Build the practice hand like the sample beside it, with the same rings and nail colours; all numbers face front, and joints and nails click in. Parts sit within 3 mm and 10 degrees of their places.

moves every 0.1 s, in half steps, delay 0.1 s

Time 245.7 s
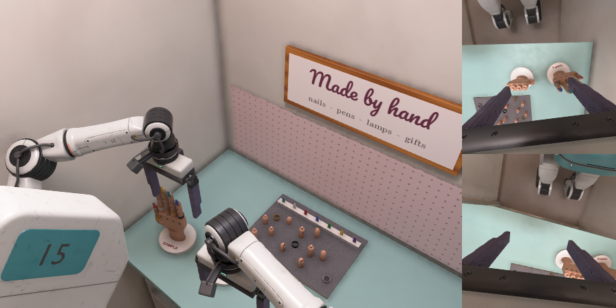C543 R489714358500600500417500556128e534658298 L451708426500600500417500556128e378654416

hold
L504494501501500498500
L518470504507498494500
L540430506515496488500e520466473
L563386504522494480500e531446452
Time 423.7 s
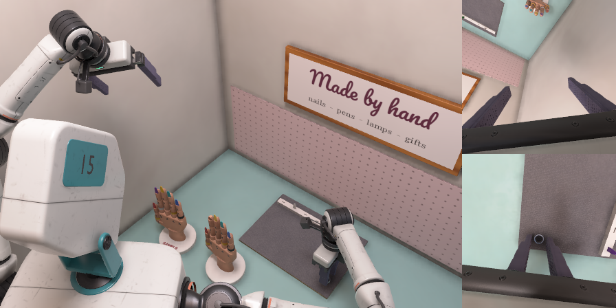C543 R554778409500600500566500575033e560701335 L429640465514582555401515504128e369629395

hold
hold
R500500500500500500467
hold
hold
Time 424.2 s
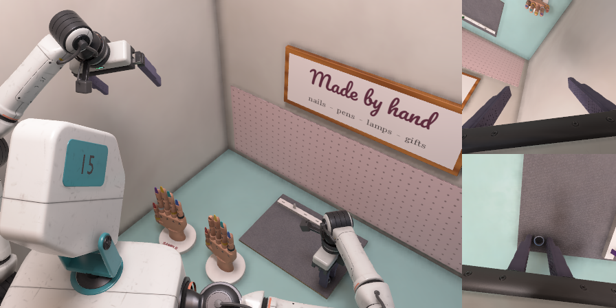C543 R554780409500600500566500575033e560701335 L429640465514582555401515504128e369629395

hold
hold
hold
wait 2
R499488502
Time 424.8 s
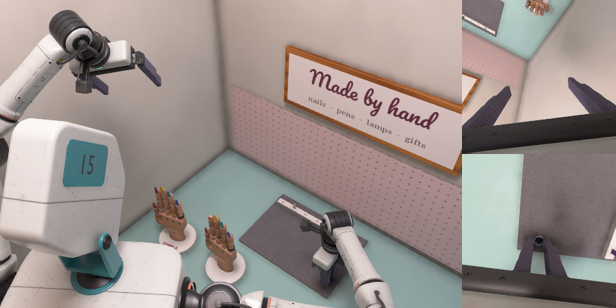C543 R554780409500600500566500575021e560701335 L429640465514582555401515504128e369629395

R497472501
R492450504
R484430509
R468414518
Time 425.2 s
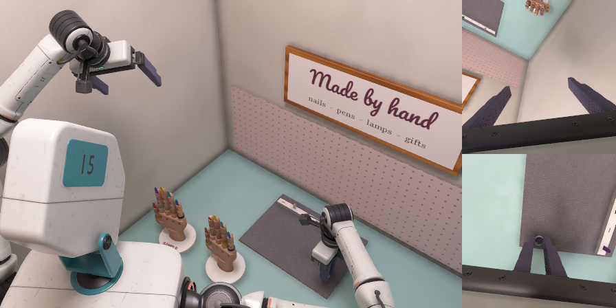C543 R553771410500600501566500575021e560701335 L429640465514582555401515504128e369629395

R451406529
R441406534
R432412535
R426418534
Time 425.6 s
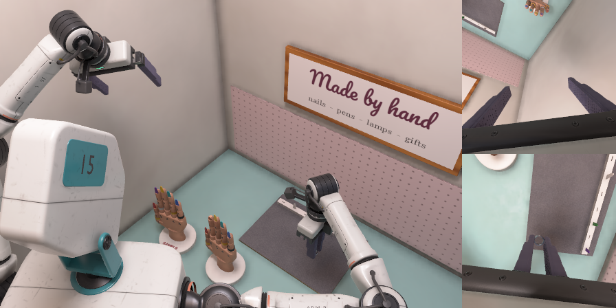C543 R541750417500600500566500575021e561697343 L429640465514582555401515504128e369629395

R420422532e492452569
R414428530e487448570
R412430530e481446570
R408434524e475446568
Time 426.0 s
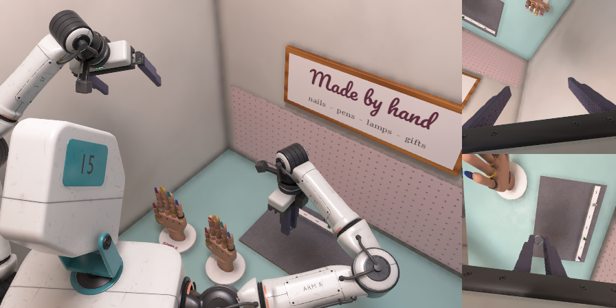C543 R523733424501600500566500575021e559687359 L429640465514582555401515504128e369629395

R404436522e469446567
R402442517e461444565
R397446513
R395452508
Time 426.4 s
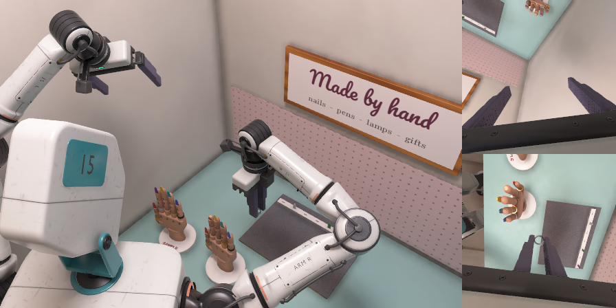C543 R501719428501600500566500575021e552674374 L429640465514582555401515504128e369629395

R394460504
R404476499
R419490496e455466535
R444502496
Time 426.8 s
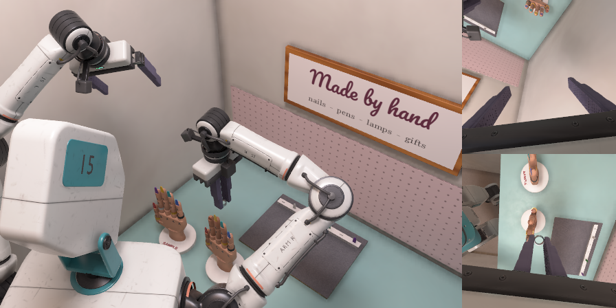C543 R479712429501600500566500575021e541664388 L429640465514582555401515504128e369630395

R469508497
R488508498
hold
R500500500
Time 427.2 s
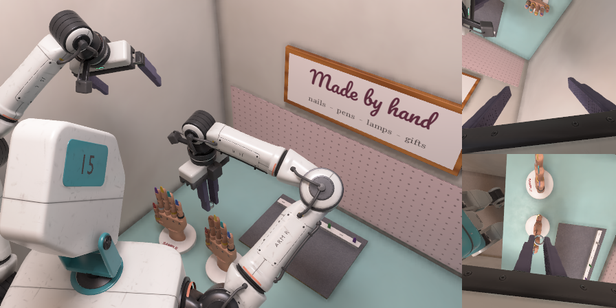C543 R473713428500600500566500575021e536661391 L429640465514582555401515504128e369629395

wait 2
R497506501
R496514500
R496528500
R497538501
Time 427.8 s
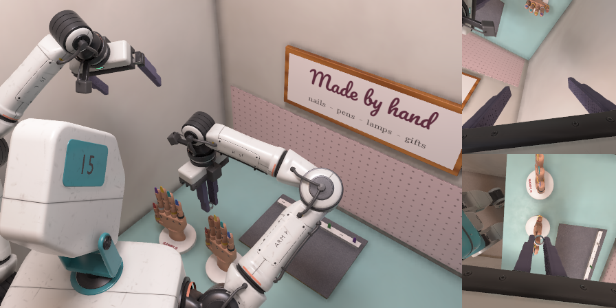C543 R472714428500600500566500575021e536661391 L429640465514582555401515504128e369629395

R498538499
R500532500
R500526500
R500520500
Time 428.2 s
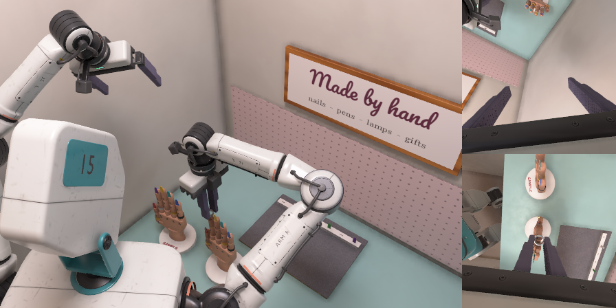C543 R472722429500600500566500575021e537664393 L429640465514582555401515504128e369629395

R500518500
R500520500
R500526500
R500536500
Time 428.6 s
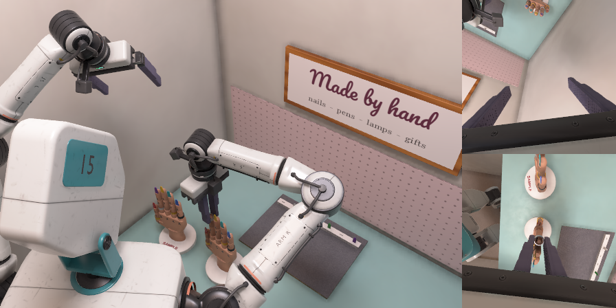C543 R472727428500600500566500575021e538666393 L429640465514582555401515504128e369629395

R501550503e503512503
R500558500
R497550501
R497544501
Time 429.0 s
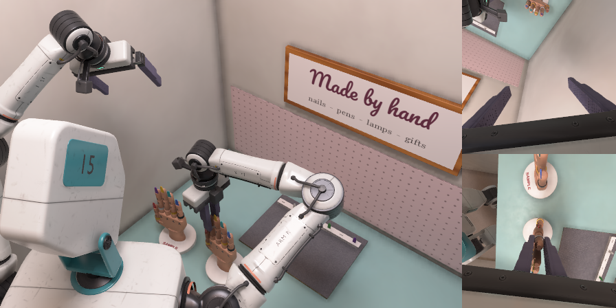C543 R472737428500600500566500575021e538669394 L429640465514582555401515504128e369629395

R499532502
R499520502
R499508502
hold
